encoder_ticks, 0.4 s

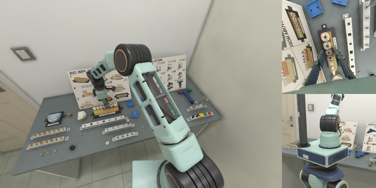R joints -26 56 20 78 -22 51 -54, 496 371 79, 0 -1 -100, -96 -27 0, 35. Torso joints 407. Base. Camera -1 133 741, 67 -2 -74, -3 -100 0
1749,2682,2277,2930,1799,2625,1439,35,407,0,0,2048

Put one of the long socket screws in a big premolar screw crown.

1750,2675,2279,2932,1801,2630,1438,35,407,0,0,2048
